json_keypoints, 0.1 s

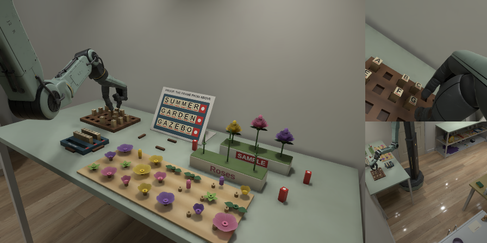R 300 563 81, 2 3 -100, 76 65 4, 9, tips 19 36 148, 21 76 150, 8 52 90, -13 48 79. Camera 351 -544 445, 22 90 -38, 97 -23 3
{"arm": {"points": [297.3, 558.5, 201.0, 288.6, 553.2, 80.6, 310.6, 571.9, 81.6], "thumb": [19.0, 36.1, 148.3], "index": [20.9, 76.1, 150.4], "middle": [8.3, 52.1, 89.6], "ring": [-13.5, 48.2, 79.5]}}

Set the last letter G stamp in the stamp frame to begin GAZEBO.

{"arm": {"points": [300.0, 569.5, 191.9, 291.8, 562.4, 71.6, 313.6, 581.2, 72.4], "thumb": [19.2, 36.4, 148.4], "index": [20.5, 75.7, 150.3], "middle": [8.3, 52.2, 89.7], "ring": [-13.5, 48.7, 79.2]}}
